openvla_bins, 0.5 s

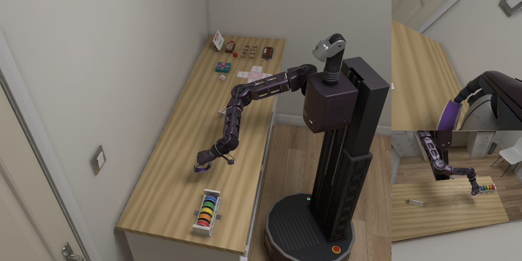R 25 179 1812, -21 64 74, -94 7 -33, 31, tips 13 10 104, 13 68 105, 6 38 52, -8 36 47, -18 35 43. Base. Camera 2271, -7 -74 -67

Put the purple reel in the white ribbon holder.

144 154 90 75 176 142 48 128 128 128 128 128 128 128 128 128 128 128 128 128 128 128 128 128 128
